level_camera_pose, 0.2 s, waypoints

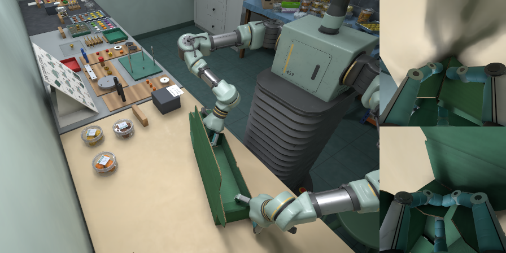R 44 767 642, -41 87 -27, 91 41 -8, 1, tips 0 -7 130, 4 3 130, -14 0 133. L 198 764 343, -11 90 42, -10 41 -91, 35, tips 0 15 127, 7 -4 148, -47 -26 145. Base. Camera 805, -1 72 70, 100 2 0
R511692411459587473591541492001t500500500i500500500m500500500 L550691336489590542490541409035t500500500i500500500m500500500 B500500500

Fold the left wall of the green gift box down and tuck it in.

R511693411459587473591540493009t500515488i482489480m526492478 L549691336489590542489541410032t500499504i499501498m505503501
